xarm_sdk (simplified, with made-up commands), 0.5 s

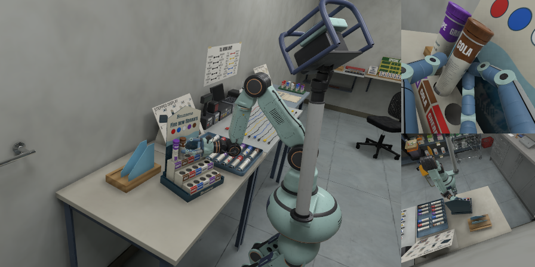R 511 148 187, 80 59 -4, 59 -80 -1, 22, tips 0 -40 147, 8 4 147, -8 5 147. Base. Camera -112 1261 853, 40 -82 -41, -87 -48 11
arm.set_servo_cartesian([510.7, 147.6, 186.6, -171.1, -87.8, 27.6])
arm.set_gripper_position(133)
arm.move_thumb(0.0, -39.9, 146.9)
arm.move_index(7.5, 4.1, 147.2)
arm.move_middle(-7.5, 4.7, 147.0)
base.move(0.0, 0.0, 0.0)

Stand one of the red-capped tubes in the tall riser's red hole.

arm.set_servo_cartesian([475.5, 97.5, 197.0, -126.4, -79.2, -17.0])
arm.set_gripper_position(128)
arm.move_thumb(0.0, -39.6, 146.9)
arm.move_index(7.2, 3.7, 147.0)
arm.move_middle(-7.0, 4.6, 146.9)
base.move(0.0, 0.2, 0.0)
